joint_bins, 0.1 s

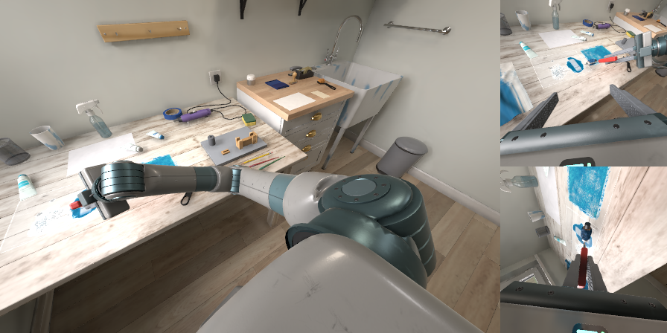R joints 51 11 -56 119 -158 87 159, 632 105 122, 67 46 -58, -70 12 -71, 17. L joints 23 63 1 116 -82 77 -1, 563 359 185, 45 -63 -63, -62 -73 30, 128. Torso joints 603. Base. Camera 113 -53 549, 50 -48 -72, -69 -72 0

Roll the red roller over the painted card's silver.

125 135 130 133 130 126 127 0 128 128 128 128 128 128 128 255 128 128 128 128
